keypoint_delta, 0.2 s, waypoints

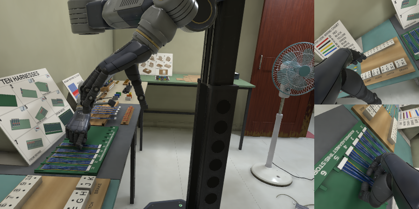R -275 409 753, -11 99 0, 1 0 -100, 8, tips 18 30 107, 18 62 108, 7 44 66, -10 42 59, -21 41 53. L -81 137 445, 0 100 0, 98 0 19, 96, tips 15 12 123, 21 -106 124, 4 -106 125, -13 -107 122, -28 -104 102. Base. Camera 411, 1 28 96, 100 -4 0

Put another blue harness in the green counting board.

R505500500499499496499499505t500502499i501497499m500500500r501500501l501499501 L500500500 B500500500
